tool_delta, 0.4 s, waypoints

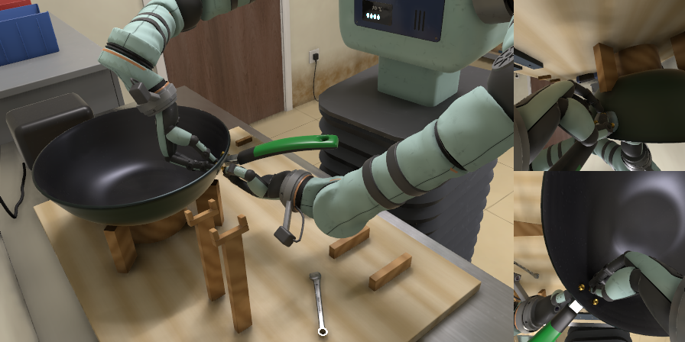R -102 392 620, 86 46 -20, -46 88 7, 0, tips 11 38 103, 18 44 105, 4 44 105. L -83 402 618, -85 -48 22, 18 -66 -73, 0, tips 16 -29 90, 16 -47 92, 5 -36 56. Base. Camera 1397, -4 56 83, 100 7 0

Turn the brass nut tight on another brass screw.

R500500503500500500500t502504499i499497499m500499499 L501501501501510436507t499505500i499494500m500500500 B500500500
